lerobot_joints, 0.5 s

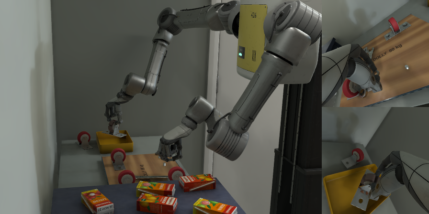R joints 57 77 -113 103 18 -52 139, 533 -540 911, 0 0 -100, 64 -77 0, 6, tips 17 35 122, 19 66 123, 7 49 68, -11 47 60. L joints 30 0 -94 96 -7 -104 109, 353 -144 870, 0 0 -100, -99 -16 0, 4, tips 17 -37 122, 18 -65 124, 7 -49 68, -11 -46 60. Torso joints 909. Base. Camera 688 1297 1445, -19 -95 -24, -98 19 2
{"right_j1.pos": 56.6, "right_j2.pos": 77.5, "right_j3.pos": -113.5, "right_j4.pos": 103.4, "right_j5.pos": 18.3, "right_j6.pos": -52.2, "right_j7.pos": 138.6, "right_grip.pos": 6, "right_thumb_x.pos": 17.2, "right_thumb_y.pos": 35.1, "right_thumb_z.pos": 121.6, "right_index_x.pos": 19.2, "right_index_y.pos": 65.8, "right_index_z.pos": 122.9, "right_middle_x.pos": 6.9, "right_middle_y.pos": 48.8, "right_middle_z.pos": 67.6, "right_ring_x.pos": -10.7, "right_ring_y.pos": 46.9, "right_ring_z.pos": 60.4, "left_j1.pos": 29.9, "left_j2.pos": 0.2, "left_j3.pos": -93.9, "left_j4.pos": 95.6, "left_j5.pos": -6.6, "left_j6.pos": -104.3, "left_j7.pos": 108.9, "left_grip.pos": 4, "left_thumb_x.pos": 17.4, "left_thumb_y.pos": -36.6, "left_thumb_z.pos": 122.0, "left_index_x.pos": 18.5, "left_index_y.pos": -64.8, "left_index_z.pos": 123.5, "left_middle_x.pos": 6.9, "left_middle_y.pos": -48.7, "left_middle_z.pos": 67.7, "left_ring_x.pos": -10.8, "left_ring_y.pos": -46.2, "left_ring_z.pos": 60.3, "t1.pos": 909.3, "forward.pos": 0.0, "left.pos": 0.0, "turn_left.pos": 0.0}

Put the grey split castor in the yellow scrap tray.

{"right_j1.pos": 55.2, "right_j2.pos": 78.1, "right_j3.pos": -112.2, "right_j4.pos": 106.7, "right_j5.pos": 21.9, "right_j6.pos": -58.7, "right_j7.pos": 144.0, "right_grip.pos": 0, "right_thumb_x.pos": 18.1, "right_thumb_y.pos": 46.7, "right_thumb_z.pos": 117.7, "right_index_x.pos": 20.2, "right_index_y.pos": 55.7, "right_index_z.pos": 118.2, "right_middle_x.pos": 7.0, "right_middle_y.pos": 48.0, "right_middle_z.pos": 68.2, "right_ring_x.pos": -10.7, "right_ring_y.pos": 47.0, "right_ring_z.pos": 60.4, "left_j1.pos": 29.9, "left_j2.pos": 0.2, "left_j3.pos": -93.9, "left_j4.pos": 95.6, "left_j5.pos": -6.6, "left_j6.pos": -104.3, "left_j7.pos": 108.9, "left_grip.pos": 0, "left_thumb_x.pos": 17.3, "left_thumb_y.pos": -44.0, "left_thumb_z.pos": 119.9, "left_index_x.pos": 19.5, "left_index_y.pos": -57.9, "left_index_z.pos": 121.0, "left_middle_x.pos": 6.9, "left_middle_y.pos": -47.9, "left_middle_z.pos": 68.3, "left_ring_x.pos": -10.8, "left_ring_y.pos": -46.3, "left_ring_z.pos": 60.2, "t1.pos": 909.4, "forward.pos": 0.0, "left.pos": 0.0, "turn_left.pos": 0.0}
